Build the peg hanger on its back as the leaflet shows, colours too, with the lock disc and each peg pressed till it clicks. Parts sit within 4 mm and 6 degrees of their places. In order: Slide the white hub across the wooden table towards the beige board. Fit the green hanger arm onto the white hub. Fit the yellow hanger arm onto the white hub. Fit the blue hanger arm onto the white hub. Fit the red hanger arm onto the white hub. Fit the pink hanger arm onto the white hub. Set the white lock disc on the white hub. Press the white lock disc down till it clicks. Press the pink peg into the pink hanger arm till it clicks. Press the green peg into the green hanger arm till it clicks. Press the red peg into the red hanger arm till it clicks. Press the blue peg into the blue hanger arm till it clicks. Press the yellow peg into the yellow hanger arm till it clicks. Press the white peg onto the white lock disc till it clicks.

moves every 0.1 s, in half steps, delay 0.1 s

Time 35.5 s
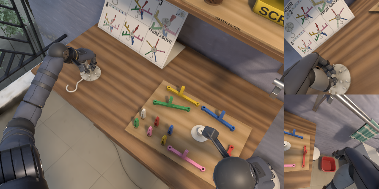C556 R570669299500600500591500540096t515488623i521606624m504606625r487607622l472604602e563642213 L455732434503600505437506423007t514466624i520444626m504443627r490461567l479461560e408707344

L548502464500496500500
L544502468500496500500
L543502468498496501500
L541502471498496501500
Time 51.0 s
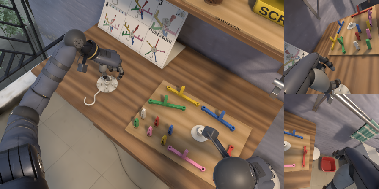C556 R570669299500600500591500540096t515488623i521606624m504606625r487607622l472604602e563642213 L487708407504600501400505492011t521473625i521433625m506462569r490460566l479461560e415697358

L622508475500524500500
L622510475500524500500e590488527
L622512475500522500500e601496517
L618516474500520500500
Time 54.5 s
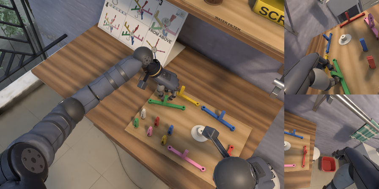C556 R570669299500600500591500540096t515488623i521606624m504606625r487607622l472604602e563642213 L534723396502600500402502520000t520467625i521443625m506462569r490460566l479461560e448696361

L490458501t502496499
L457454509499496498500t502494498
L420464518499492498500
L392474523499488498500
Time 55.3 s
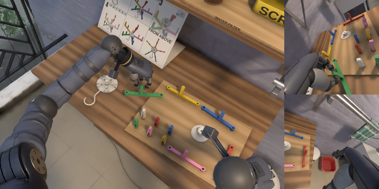C556 R570669300500600500591500541096t515488623i521606624m504606625r487607622l472604602e564642213 L506712402505600500400505506000t521466624i521442625m506462569r490460566l479461560e424695361

L379496527499476498500e431518460
L376498526499476498500
L376502526499476498500
L378506525500476500500
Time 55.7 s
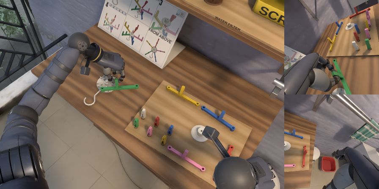C556 R570669299500600500591500540096t515488623i521606624m504606625r487607622l472604602e564642213 L480711408507600501401507489000t521466624i521442625m506462569r490460566l479461560e409699353

L380508524500478500500
L386514525500482500500
L400524522500486500500
L433534514500492500500
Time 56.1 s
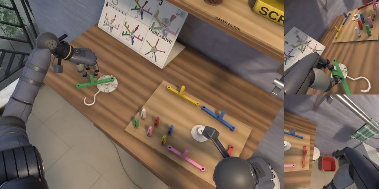C556 R570669299500600500591500540096t515488623i521606624m504606625r487607622l472604602e564642213 L455712414508600502404509474000t521466624i521442625m506462569r490460566l479461560e400702345

L466540506
L490528501
hold
hold
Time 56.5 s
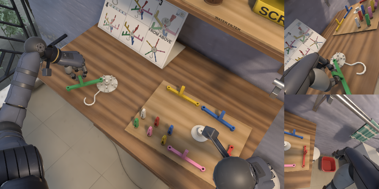C556 R570669300500600500591500540096t515488623i521606624m504606625r487607622l472604602e564642213 L446719416509600503405509470000t521466624i521442625m506462569r490460566l479461560e398704341

hold
L502500499498500507500
L502502501497502509500
L502504501498502507500
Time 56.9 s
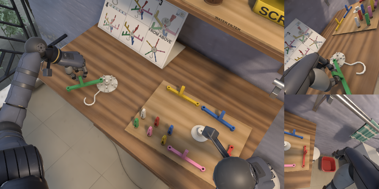C556 R570669299500600500591500540096t515488623i521606624m504606625r487607622l472604602e564642213 L446719415507600502405507470000t521466624i521442625m506462569r490460566l479461560e398703342

L500508500
L500512500
L500514500
L500514500
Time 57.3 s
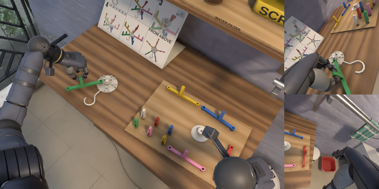C556 R570669299500600500591500540096t515488623i521606624m504606625r487607622l472604602e564642213 L446721416503600501404504471000t521466624i521442625m506462569r490460566l479461560e398703342

L500512500
L499510498
L499508498
hold
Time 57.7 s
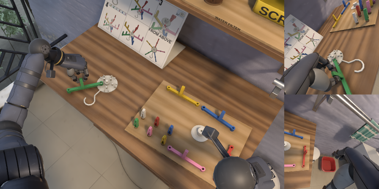C556 R570669299500600500591500540096t515488623i521606624m504606625r487607622l472604602e564642213 L446723416504600501404504471000t521466624i521442625m506462569r490460566l479461560e398704341

hold
hold
Lt503506500i499497500
Lt505506499
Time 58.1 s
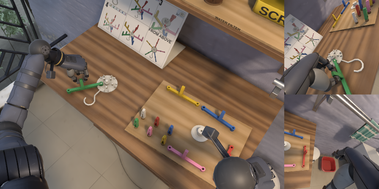C556 R570669299500600500591500540096t515488623i521606624m504606625r487607622l472604602e564642213 L446724416504600501404504471000t522466624i521442625m506462569r490460566l479461560e398704341

Lt506506499i499497500
Lt500505500i500497500
Lt496503501i500497500
Lt495501501i501497500
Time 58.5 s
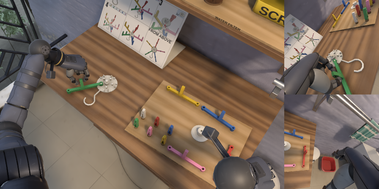C556 R570669299500600500591500540096t515488623i521606624m504606625r487607622l472604602e564642213 L446724416504600501404504471007t527472623i520439625m506462569r490460566l479461560e398704341

Li501496500
Li500496500
Li500497500
Lt499500500
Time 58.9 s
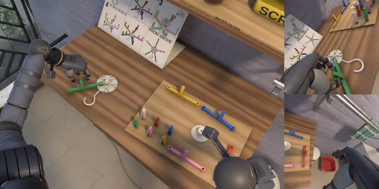C556 R570669299500600500591500540096t515488623i521606624m504606625r487607622l472604602e564642213 L446724416504600501404504471010t522473624i521434625m506462569r490460566l479461560e398704341

hold
hold
L500478500
L506454500
L537446497500498500500
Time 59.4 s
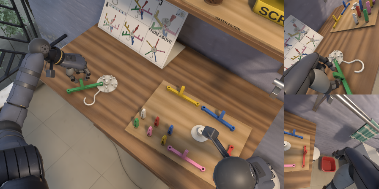C556 R570669300500600500591500540096t515488623i521606624m504606625r487607622l472604602e564642213 L446721416504600501404504471011t521473624i521433625m506462569r490460566l479461560e398703342

L572454495500492500500
L600468492500486500500
L619480491500480500500
L625486491500476500500
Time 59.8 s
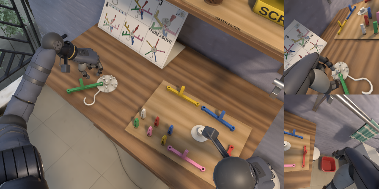C556 R570669299500600500591500540096t515488623i521606624m504606625r487607622l472604602e564642213 L463712414503600501407503464011t521473624i521433625m506462569r490460566l479461560e402701347

L625490491502474499500
L622492490502474499500
L624494489501472498500
L625496491503470497500e576498531
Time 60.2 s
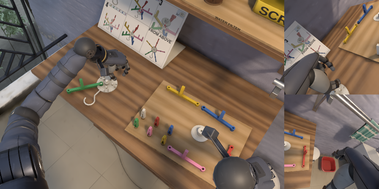C556 R570669299500600500591500540096t515488623i521606624m504606625r487607622l472604602e563642213 L492710412502600502417503445011t521473624i521433625m506462569r490460566l479461560e415699356

L625498491504470499500e591502524
L625500491502470499500
L625502491502472499500
L627506490502474499500
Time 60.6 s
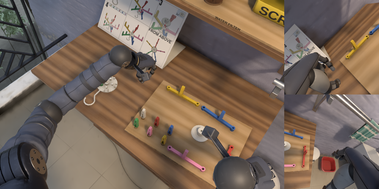C556 R570669299500600500591500540096t515488623i521606624m504606625r487607622l472604602e564642213 L515710411502600504429504430011t521473624i521433625m506462569r490460566l479461560e430698360

L626508488502474499500
L618510489502478499500
L606510490502482499500
L579516492
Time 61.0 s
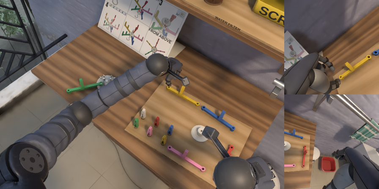C556 R570669299500600500591500540096t515488623i521606624m504606625r487607622l472604602e563642213 L544712409501600506443505418011t521473624i521433625m506462569r490460566l479461560e461697358

L549522495500496500500
L523516499500498500500
hold
hold
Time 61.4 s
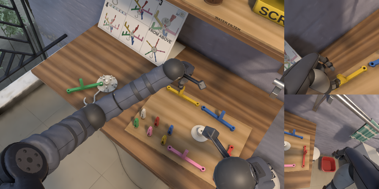C556 R570669299500600500591500540096t515488623i521606624m504606625r487607622l472604602e564642213 L550715408500600506445505417011t521473624i521433625m506462569r490460566l479461560e467696356

hold
L498518499
L498534499
L499538498
L499532498
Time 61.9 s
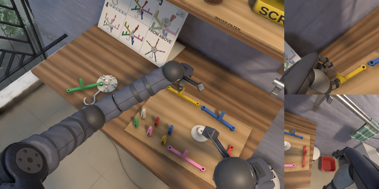C556 R570669299500600500591500540096t515488623i521606624m504606625r487607622l472604602e564642213 L550718408501600506445505417011t521473624i521433625m506462569r490460566l479461560e466697355

L499522498
L499512498
L500504500
hold
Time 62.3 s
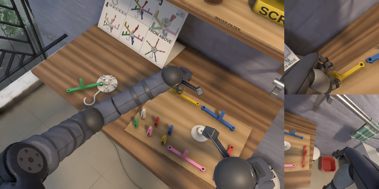C556 R570669299500600500591500540096t515488623i521606624m504606625r487607622l472604602e564642213 L550723408501600506445505417011t521473624i521433625m506462569r490460566l479461560e465699354

hold
hold
Lt499494500i501503500
hold
Lt499494500i501503500
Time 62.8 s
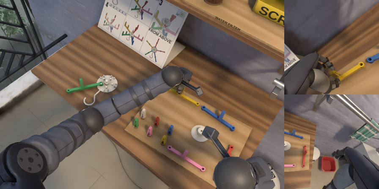C556 R570669299500600500591500540096t515488623i521606624m504606625r487607622l472604602e564642213 L550723408501600506445505417007t520471624i521434625m506462569r490460566l479461560e465699354

Li500503500
Li500503500
Li500503500
Li500503500
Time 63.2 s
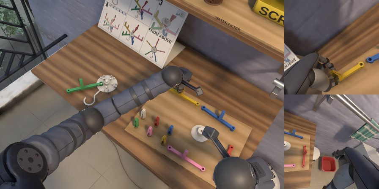C556 R570669299500600500591500540096t515488623i521606624m504606625r487607622l472604602e564642213 L550723408501600506445505417002t520467624i522438625m506462569r490460566l479461560e465699354

Li500503500
Lt501498500
Lt501497500i499503500
Lt501495500
Lt501495500i499503500
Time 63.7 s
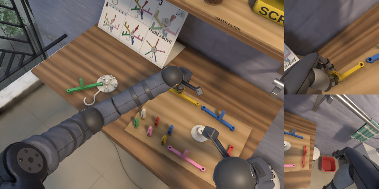C556 R570669299500600500591500540096t515488623i521606624m504606625r487607622l472604602e564642213 L550723408501600506445505417002t520467625i522439626m506462569r490460566l479461560e465699354

L500498500i499505499
L500478500
L494458502
L466446512
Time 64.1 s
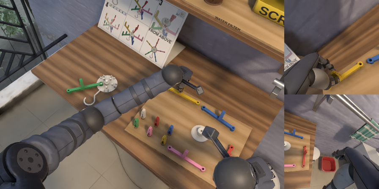C556 R570669300500600500591500540096t515488623i521606624m504606625r487607622l472604602e564642213 L550719408500600506445505417001t520467626i521439626m506462569r490460566l479461560e466698355

L432450525500504500500
L405464538499508498500
L388480543499510498500
L384490544499512498500
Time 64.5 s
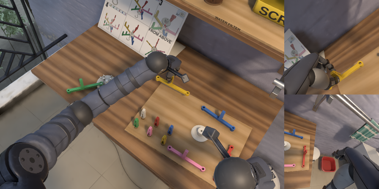C556 R570669299500600500591500540096t515488623i521606624m504606625r487607622l472604602e564642213 L535712414502600506442506419001t520467626i521439626m506462569r490460566l479461560e456697359

L384492544500514500500
L384494544500516500500
L384494544499516498500
L384498544499516498500
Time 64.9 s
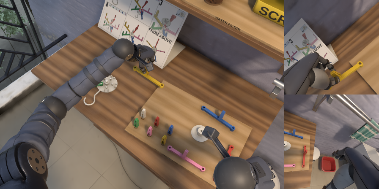C556 R570669299500600500591500540096t515488623i521606624m504606625r487607622l472604602e564642213 L506710425503600506432506427001t520467626i521439626m506462569r490460566l479461560e428695362

L382500547499516498500
L384504546499516498500
L384506544499516498500
L384506544502514499500
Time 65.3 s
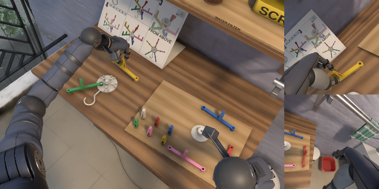C556 R570669299500600500591500540096t515488623i521606624m504606625r487607622l472604602e564642213 L482711434506600505424508435001t520467626i521439626m506462569r490460566l479461560e414693360

L386508543502512499500
L393516541500510500500
L406522535500510500500
L438532523
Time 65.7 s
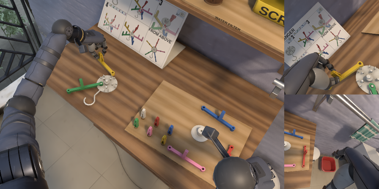C556 R570669299500600500591500540096t515488623i521606624m504606625r487607622l472604602e564642213 L461713442508600505420509441001t520467626i521439626m506462569r490460566l479461560e409692359

L470538511
L490526503
hold
hold
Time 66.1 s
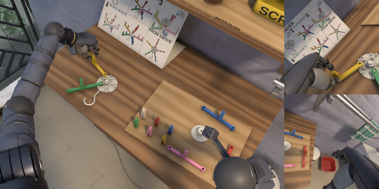C556 R570669300500600500591500540096t515488623i521606624m504606625r487607622l472604602e564642213 L455719445508600505419509442001t520467626i521439626m506462569r490460566l479461560e408692358

hold
L502506501493508504500
L505510503488514508500
L503510503489510505500
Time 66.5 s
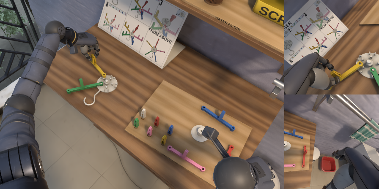C556 R570669299500600500591500540096t515488623i521606624m504606625r487607622l472604602e564642213 L455720445505600500416504446001t520467626i521439626m506462569r490460566l479461560e410689361

L500510500
L499510498500500500500
L499510498
L500512500
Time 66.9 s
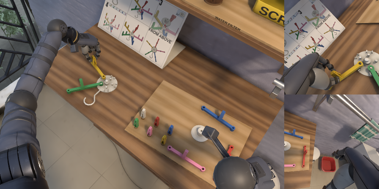C556 R570669299500600500591500540096t515488623i521606624m504606625r487607622l472604602e564642213 L455722445504600498415502448001t520467626i521439626m506462569r490460566l479461560e411689361

L500512500
L500512500
L499510498
hold
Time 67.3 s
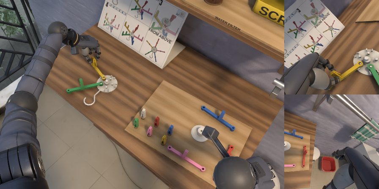C556 R570669300500600500591500540096t515488623i521606624m504606625r487607622l472604602e564642213 L455725445504600498415502447001t520467626i521439626m506462569r490460566l479461560e411689361

hold
hold
Lt503506500i500497500
Lt506505499
Lt507504499
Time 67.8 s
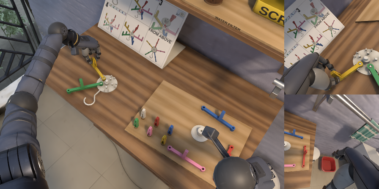C556 R570669299500600500591500540096t515488623i521606624m504606625r487607622l472604602e564642213 L455725445504600498415502447004t522469626i521438626m506462569r490460566l479461560e411690361

Lt501506500i500497500
Lt496504500i500497500
Lt495502500i500497500
Li500497500
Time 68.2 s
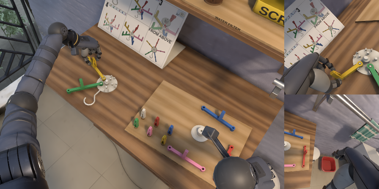C556 R570669299500600500591500540096t515488623i521606624m504606625r487607622l472604602e564642213 L455725445504600498415502447012t523475625i521434626m506462569r490460566l479461560e411690361

Lt498499500
hold
hold
L500476500
L506452498
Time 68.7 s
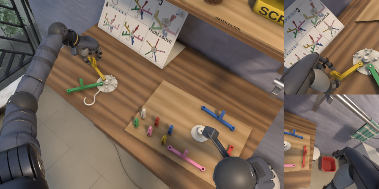C556 R570669300500600500591500540096t515488623i521606624m504606625r487607622l472604602e564642213 L455724445504600498415502447012t521474625i521432626m506462569r490460566l479461560e411689361

L531442484
L561450469500498500500
L589466456500496500500
L608480448500494500500
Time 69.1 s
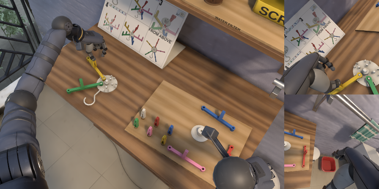C556 R570669299500600500591500540096t515488623i521606624m504606625r487607622l472604602e563642213 L464714440504600498415502447012t521474625i521432626m506462569r490460566l479461560e411688361

L615488444500494500500
L615490444499494498500
L615492444499492498500
L614494442501492498500
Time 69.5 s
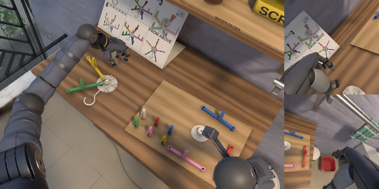C556 R570669299500600500591500540096t515488623i521606624m504606625r487607622l472604602e564642213 L488711429504600499418502443012t521474625i521432626m506462569r490460566l479461560e416691362

L614494442501492498500
L615494444499492498500e568516504
L613496444499492498500e580518501
L615498444501490498500
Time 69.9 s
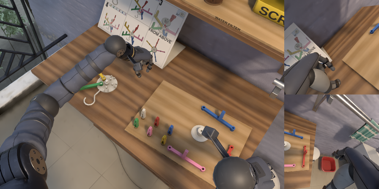C556 R570669299500600500591500540096t515488623i521606624m504606625r487607622l472604602e564642213 L513710416504600499422503438012t521474625i521432626m506462569r490460566l479461560e427693363

L615498444502490499500
L614498442500492500500
L612500443499492498500
L615502444501492498500
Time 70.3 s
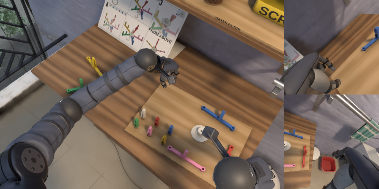C556 R570669299500600500591500540096t515488623i521606624m504606625r487607622l472604602e563642213 L540710403505600500427503432012t521474625i521432626m506462569r490460566l479461560e452697360

L615504444502492499500
L613504444502492499500
L612504443501492498500
L612506443501494498500
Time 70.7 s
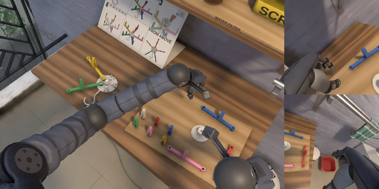C556 R570669299500600500591500540096t515488623i521606624m504606625r487607622l472604602e563642213 L565711391505600501431504428012t521474625i521432626m506462569r490460566l479461560e474695353

L607506446502494499500
L594508452
L569514466
L542520479499498498500
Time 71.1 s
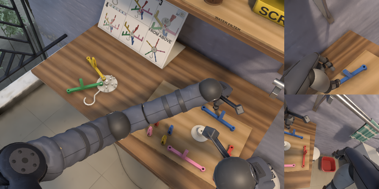C556 R571669299500600500591500540096t515488623i521606624m504606625r487607622l472604602e563642213 L585713381505600502433505426012t521474625i521432626m506462569r490460566l479461560e490689344

L518514490499498498500
hold
L500500500
hold
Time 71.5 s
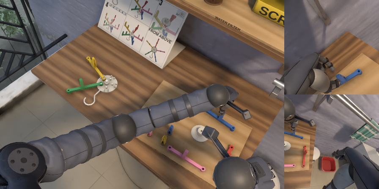C556 R570669299500600500591500540096t515488623i521606624m504606625r487607622l472604602e564642213 L587715380506600502434505425012t521474625i521432626m506462569r490460566l479461560e492689342

L500502500
L500516500
L500532500
L500536500
L500530500
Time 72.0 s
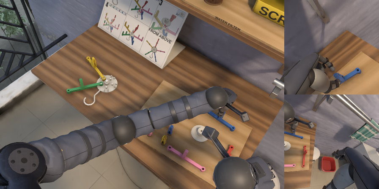C556 R570669299500600500591500540096t515488623i521606624m504606625r487607622l472604602e563642213 L587719380506600502434505425012t521474625i521432626m506462569r490460566l479461560e492690342

L500520500
L499512498
hold
L500502500
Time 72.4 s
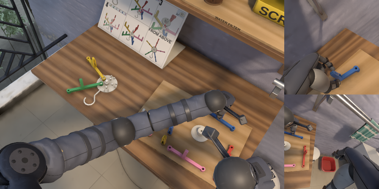C556 R570669299500600500591500540096t515488623i521606624m504606625r487607622l472604602e563642213 L587723380506600502434505425012t521474625i521432626m506462569r490460566l479461560e491691341

hold
hold
Lt499493499i500505499
Li501504500
hold
